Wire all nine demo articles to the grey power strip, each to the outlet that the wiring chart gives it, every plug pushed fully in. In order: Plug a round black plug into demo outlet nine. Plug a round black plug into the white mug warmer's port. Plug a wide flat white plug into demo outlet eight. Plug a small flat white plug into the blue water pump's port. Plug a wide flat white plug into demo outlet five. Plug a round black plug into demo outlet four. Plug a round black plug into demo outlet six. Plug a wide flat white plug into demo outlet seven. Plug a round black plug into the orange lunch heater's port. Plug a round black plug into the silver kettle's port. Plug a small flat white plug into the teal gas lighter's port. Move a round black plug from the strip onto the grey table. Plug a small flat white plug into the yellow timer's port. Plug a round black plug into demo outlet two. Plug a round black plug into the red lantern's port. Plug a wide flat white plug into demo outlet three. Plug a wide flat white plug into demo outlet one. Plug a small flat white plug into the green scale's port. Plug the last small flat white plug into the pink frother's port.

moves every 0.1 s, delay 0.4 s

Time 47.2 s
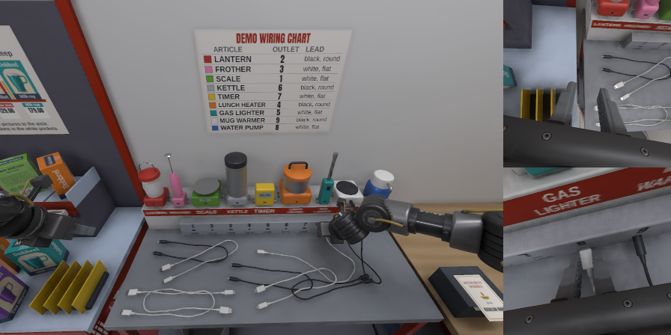C536 R566670381498583556600500504016e620589313 L392618339509586551598500482029e345546259 E497536

hold
hold
R500500506501500500500
R500500501500500500511
R500500500
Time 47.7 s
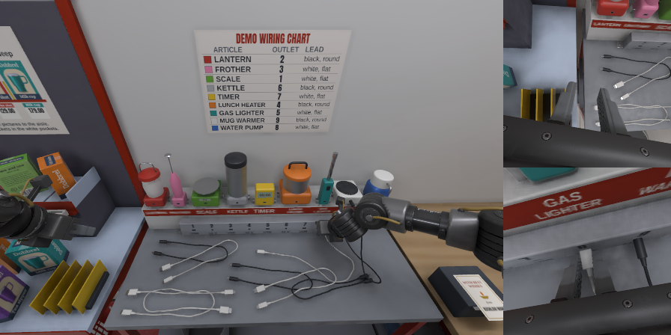C536 R566670382498583555600500504016e619589314 L392618339509586551598500482029e345546260 E497536

R500500500
hold
R500497497
R500490493
R500480487500500500497
R497464481500497500500
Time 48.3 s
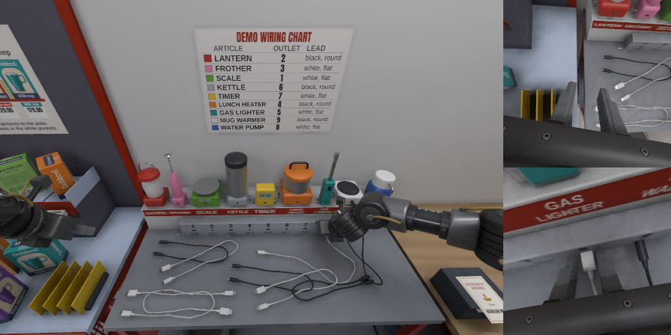C536 R566670380498583555600500504027e619588312 L392619338509586551598500482029e345546258 E497536

R491450478500493500500
R480444481500484500500
R470447486500476500500e506468502
R462462491500469500500
R458478492500465500500
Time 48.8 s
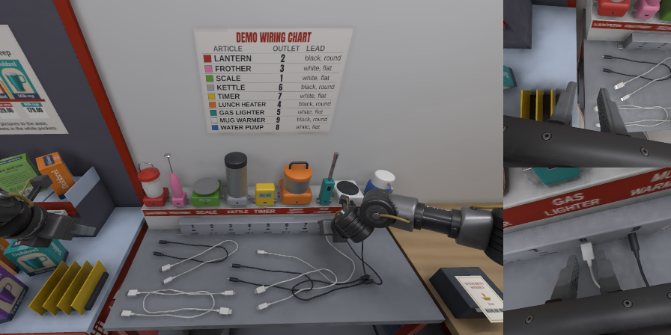C536 R566662376497583556600500505024e622585311 L392619338509586551598500482029e345546258 E497536

R455491491500463500500
R455496490500463501500
R455500490500463501500
R455504490500463501500 L500500500
R454514490500463501500
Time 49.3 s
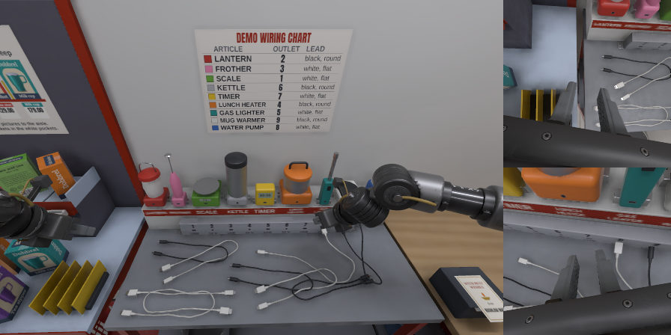C536 R552641369476583551590499544024e626573312 L392619339510586551598500482029e346546259 E497536

R457527491500465501500
R462542492500469501500
R470551493500475501500
R480546495500483501500
R489533497500490500500
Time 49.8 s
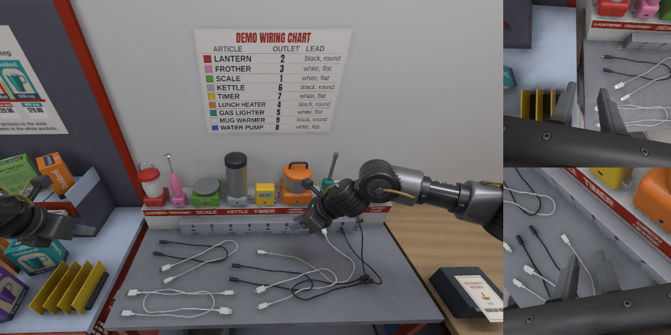C536 R532641365452583530552499585024e618576317 L392619339509586551598500482029e345546259 E497536

R495517498
hold
hold
hold
hold
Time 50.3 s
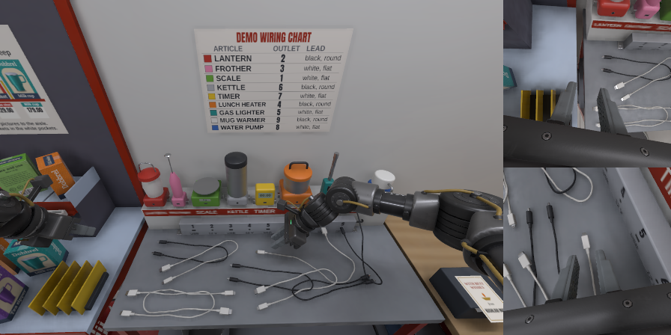C536 R516663361443582505510500599024e604586322 L392619338509586551598500482029e345546258 E497536

R493505501
R486511502
R480517501
R479518502
R484517501
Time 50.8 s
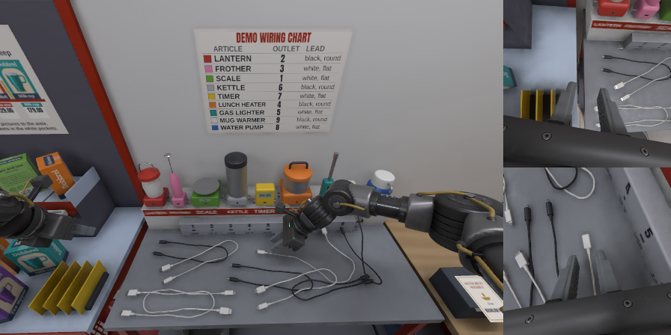C536 R516664361443582505510500600024e603587323 L392619339509586551598500482029e345546259 E497536

R492514501
R498512500
R501510500
hold
R500503500
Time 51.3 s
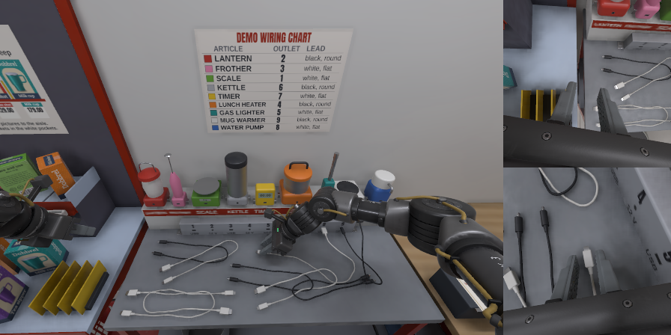C536 R507672361443582505509500600024e595592324 L392619338509586551598500482029e346546258 E497536

hold
R500500500500500501476
hold
hold
hold
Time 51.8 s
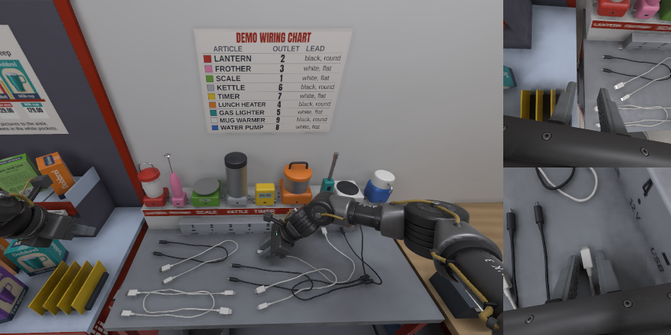C536 R507676361443582505510500600024e593594324 L392619339509586551598500482029e345546259 E497536

hold
hold
hold
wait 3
R500500499
hold
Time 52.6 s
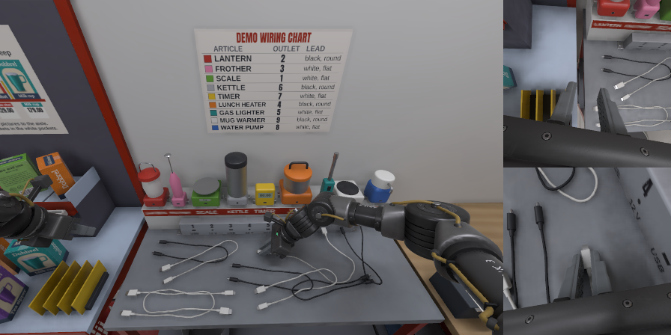C536 R507676361442582505510500600012e593595324 L392619339509586551598500482029e345546259 E497536

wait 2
R500489500
R502478500500501500500
R511463500500504500500e520476501
R524457499500508500500
R541459499500514500500
R554469498500518500500
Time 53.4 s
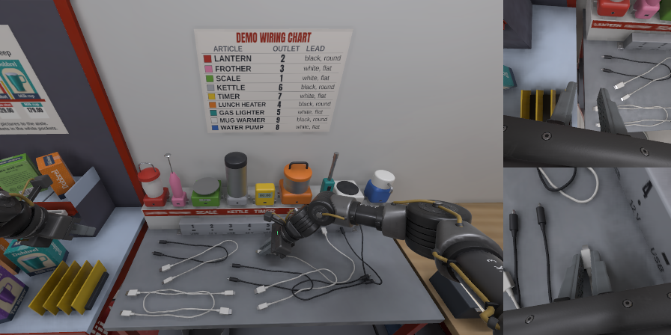C536 R507673361442582505510500600012e594594324 L392619338509586551598500482029e345546258 E497536

R562476498500520500500
R563478499500521500500
R563480500500521500500
R562481502500522500500
R562484504499523500500
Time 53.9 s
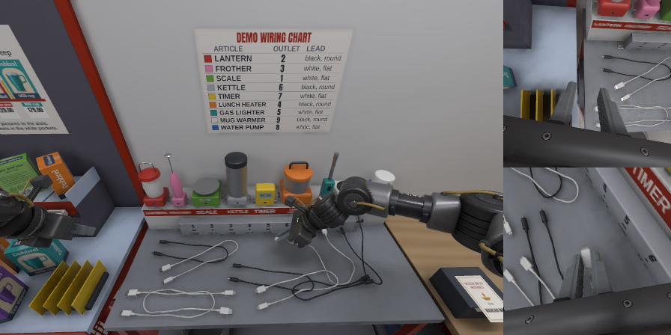C536 R524656361445582518530500595012e611584319 L392619339510586551598500482029e345546259 E497536

R564485506499524500500
R564488508500524500500
R565490510500524500500e524488470
R564492512500525500500e519489474
R563493513500525499500e515491478
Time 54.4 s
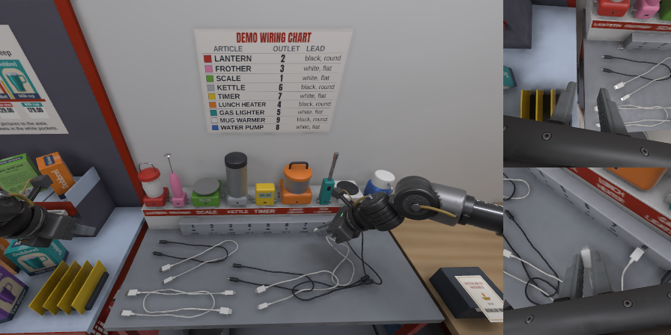C536 R555646363455582536564500577012e634577303 L392619339510586551598500482029e345546259 E497536

R564494515500526499500e512491482
R563496516500526499500
R562497517500525500500
R557497516500523500500
R546498512500519499500
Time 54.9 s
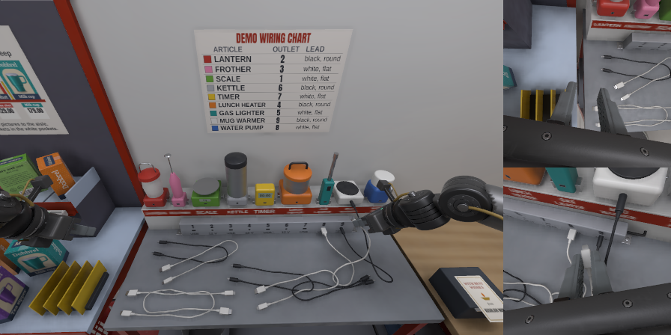C536 R587642368474582551590500544012e645572289 L392619339509586551598500482029e345546259 E497536

R532498508500514499500
R516499504
R506499502501503500500
hold
hold
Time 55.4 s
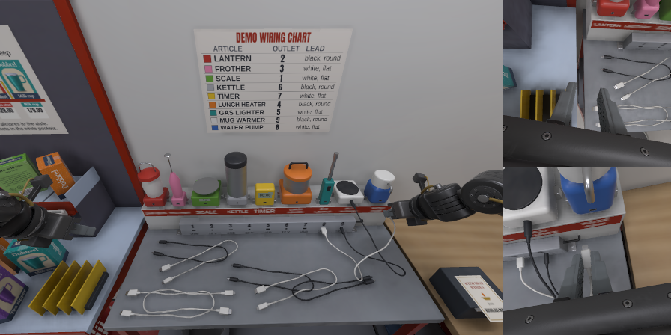C536 R614641376495582557600500508012e648570284 L392619339509586551598500482029e345546259 E497536

hold
hold
hold
R499501500
hold
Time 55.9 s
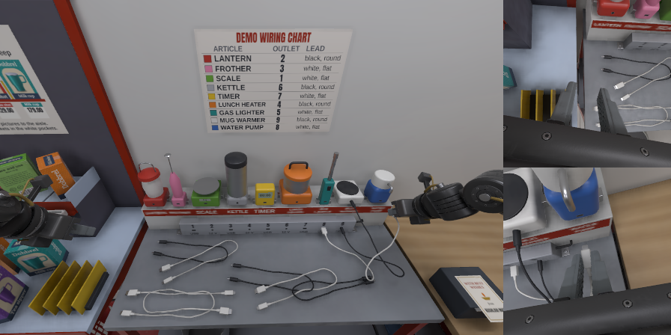C536 R617640377498582558600500503012e648570284 L392619339509586551598500482029e345546259 E497536

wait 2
R500502510
R500505520
R500506526499500500500
R500506525
R500503520
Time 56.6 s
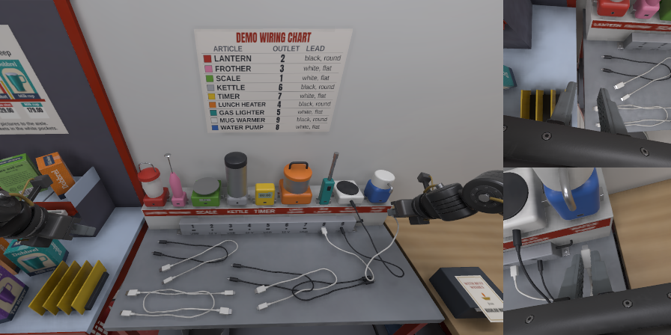C536 R617641377498582558600500503012e648570284 L392619339509586551598500482029e345546259 E497536

R500501515
R500499510
R500499509
R500499509
R500500510
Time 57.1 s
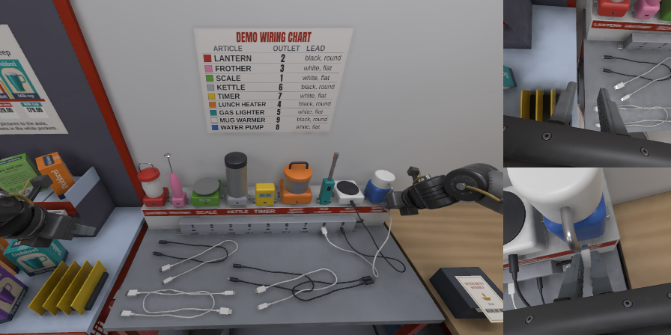C536 R616643388498582557600500503012e643572292 L392619338509586551598500482029e345546258 E497536

R499500513 L500501501
R499500514502500500500
R499500513 L500501502
hold
hold
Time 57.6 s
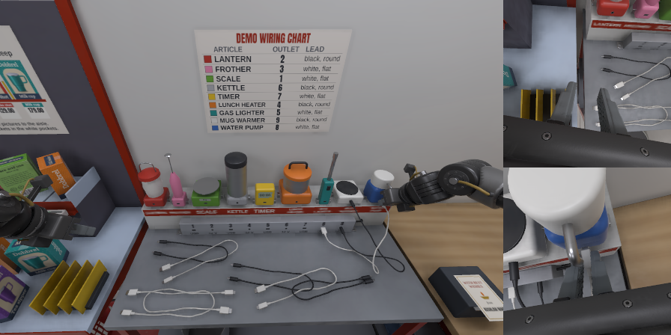C536 R616643391498583556600500504012e641573297 L392619339509586551598500482029e346546259 E497536

R499500511
hold
R499500508502500500500
R499500503501500500500
R499500501500500500511
R499500500 L500501502
R500500500 L500500501
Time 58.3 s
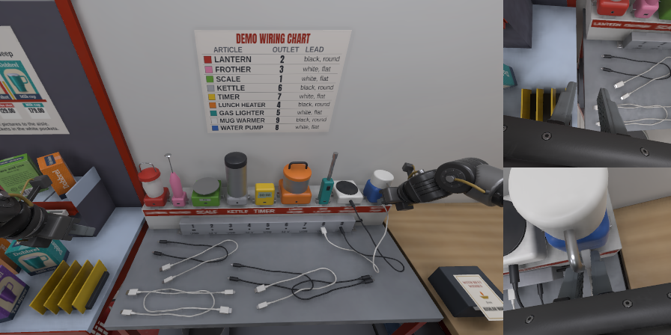C536 R616643393498583555600500504012e639573299 L392618339509586551598500482029e345547260 E497536

R500500500
R501496494
R500491486
R496486472500497500505 L501500500
R486483461500492500500 L500500499
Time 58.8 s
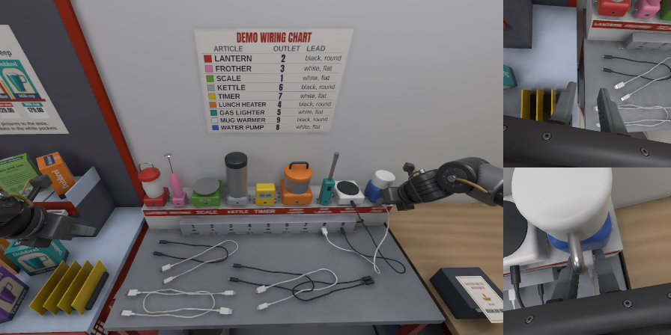C536 R616643391498583555600500504023e640572297 L392619338509586551598500482029e345546258 E497536

R470487457500484500500
R453497463500475500500e510496483
R442506470500469501500e504499493
R437510474500467501500
R437510474500466501500
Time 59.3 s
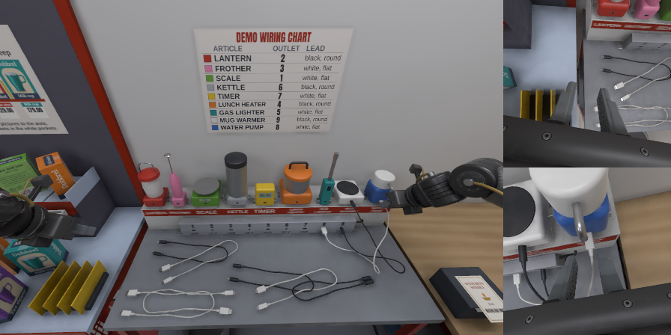C536 R615639384497583555600500506028e645570289 L392619339509586551598500482029e345546258 E497536

R436510472500466500500
R436509472500466501500
R436509472500466501500
R436510473499466501500
R437510473499466500500e477507531
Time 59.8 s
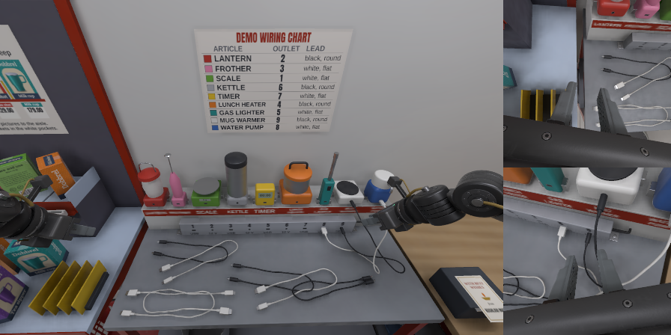C536 R588640366470583548584499554028e647570286 L392619338509586551598500482029e345546258 E497536

R437510474500466501500e472505535
R438511473500467501500
R439515473500468501500
R441519474500468501500
R444527476499470500500
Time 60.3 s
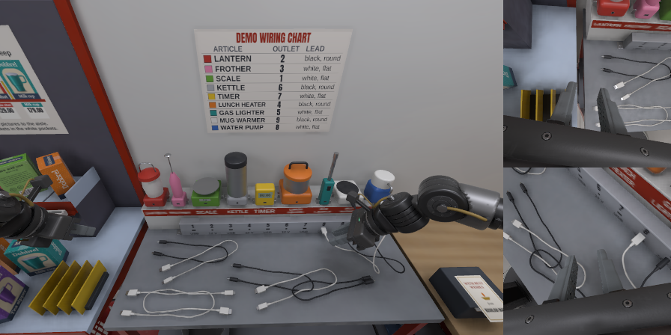C536 R557645352449583524542500591028e639574297 L392619338509586551598500482029e345546259 E497536

R449533478499473500500
R458532482500478500500
R470527486500484501500
R483517492500490501500
R494508496500496500500
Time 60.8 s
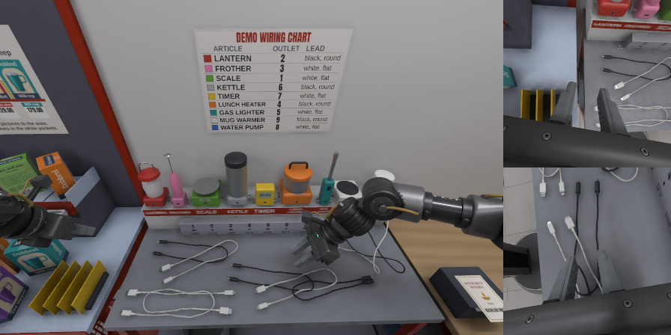C536 R528653339443582493488500599028e620580315 L392619338509586551598500482029e345546259 E497536

hold
hold
hold
L500500500
hold
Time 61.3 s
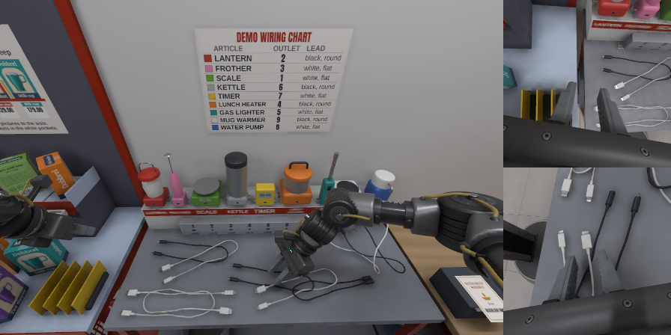C536 R515664333446582479464500593028e605587322 L392619338509586551598500482029e346546258 E497536

R495500499500500500497
R486500496500501500500
R474502491500502500500
R462504487501503500500
R463510487
R475517491500502500500
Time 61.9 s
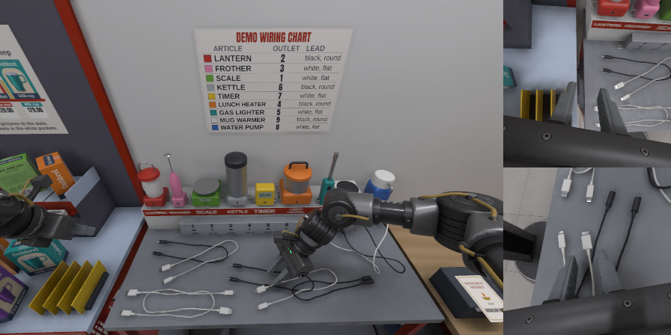C536 R513664333447582479464500593028e604587322 L392619338509586551598500482029e345546259 E497536

R490522496
R498519498
R501514500501500501500
R502511500
R506508502
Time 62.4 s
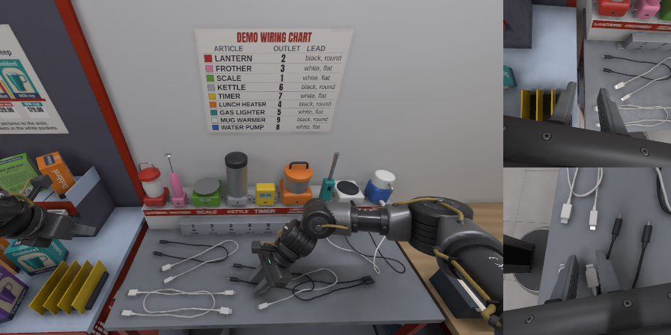C536 R500669328446582481467500595025e594592324 L392619339510586551598500482029e346546259 E497536

R511504504
R516501505
R517500505
R513500504
R507500502
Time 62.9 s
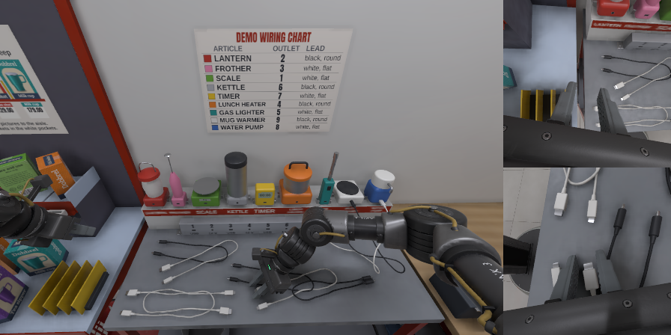C536 R500675328446582482468500595025e593597323 L392619338509586551598500482029e346546259 E497536

hold
hold
R500500500500500500475
hold
hold
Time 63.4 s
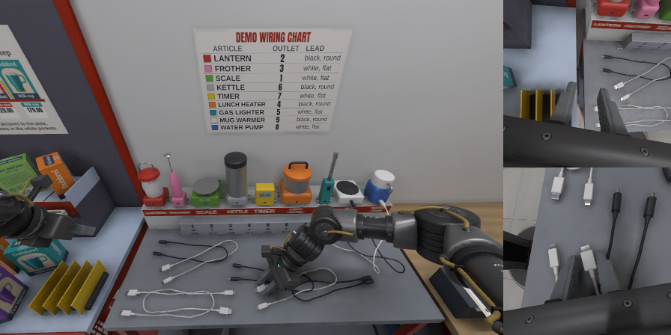C536 R506676330446582482468500595025e597596322 L392619338509586551598500482029e345546259 E497536

R500500500
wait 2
R500489500
R500477501500502500500
R501464507500509500500
R503461513500518500500
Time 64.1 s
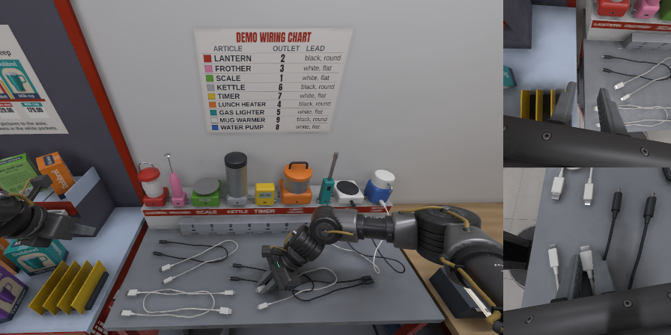C536 R506676330446582482468500595016e598596322 L392619338509586551598500482029e345546259 E497536

R505469519500527500500e520487495
R506483522500533500500
R506493524500535500500
R506495525500536500500
R506496524500535500500
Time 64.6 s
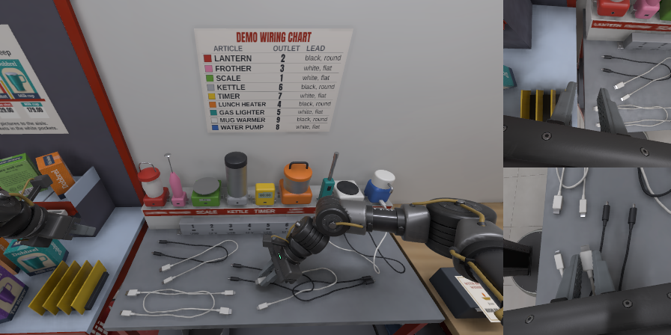C536 R507664332444582489479499598016e602590322 L392619338510586551598500482029e346546258 E497536

R506496523500535500500
R505497521500536500500
R505498521501536500500
R505499520501536500500
R505500520500536500500
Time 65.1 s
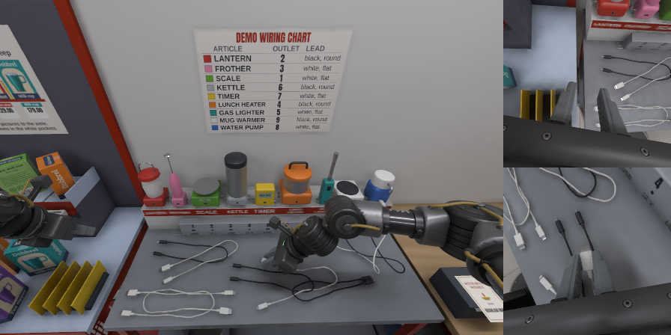C536 R509659344447582521536500593016e607591319 L392619338509586551598500482029e345546259 E497536

R505500520500536499500
R505502519500535499500e449488520
R504507519500535499500e443480521
R505514519500532499500e445476518
R504520515500521499500e461485510
